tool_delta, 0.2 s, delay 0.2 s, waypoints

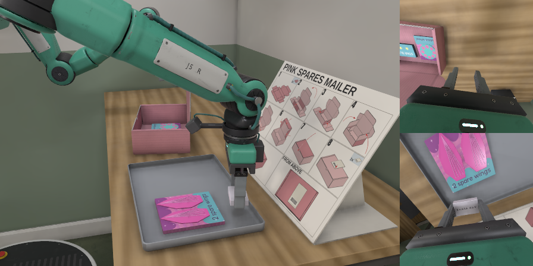R 75 380 638, -1 100 0, -1 0 100, 55. L -140 281 1308, 18 98 0, 1 -1 100, 41. Base. Camera 436, 0 36 93, 100 0 0

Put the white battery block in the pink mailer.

R568576454500500500494 L500501500501499500500 B500499500
